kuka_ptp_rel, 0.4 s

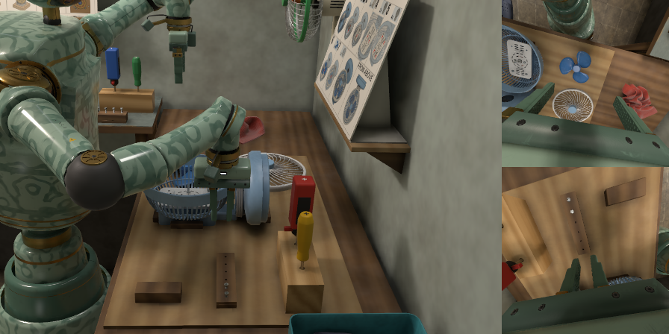R joints 82 56 -73 110 122 -118 3, 465 -279 144, 0 0 -100, -100 2 0, 20. L joints 131 55 -95 129 -101 116 -144, 351 211 310, 0 0 -100, 0 100 0, 110. Torso joints 296. Base. Camera 449 -1219 700, 7 90 -43, 100 -6 4

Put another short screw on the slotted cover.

R: PTP_REL {A1 -10.79, A2 5.38, A3 3.93, A4 -7.49, A5 -10.55, A6 10.03, A7 -18.52}
